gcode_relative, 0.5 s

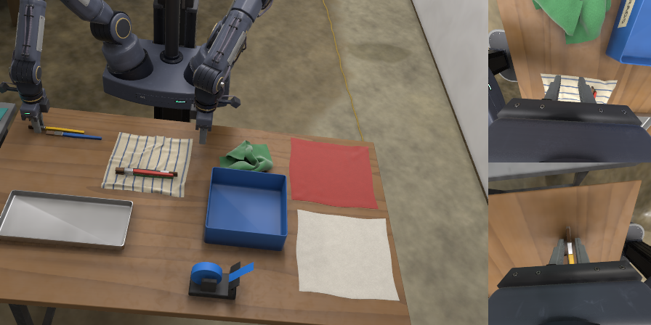R 398 -380 15, 0 0 -100, -100 -1 0, 21. L 457 158 111, 0 0 -100, 100 0 0, 34. Base. Camera 1624 181 1248, -68 7 -73, -3 99 12

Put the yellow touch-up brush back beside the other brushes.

T1 G91 G1 X-0.1 Y0.1 Z0.0 A-0.3 B-0.3 C0.0 S12.5
T2 G91 G1 X0.0 Y0.0 Z0.0 A0.0 B0.0 C0.0 S34.4
